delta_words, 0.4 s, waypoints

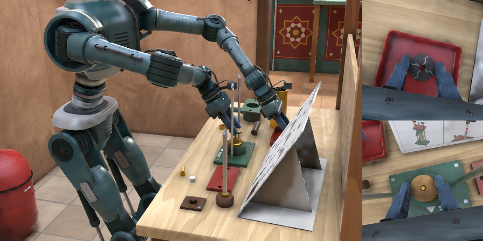R 163 585 1397, 55 82 -17, -31 0 -95, 39. L 361 633 1497, 55 81 -18, -31 0 -95, 41. Base. Camera 681, -1 37 93, 100 3 0

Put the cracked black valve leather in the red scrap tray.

R down 10 close 14 L down 10 tipaway 0 close 15 B500500500
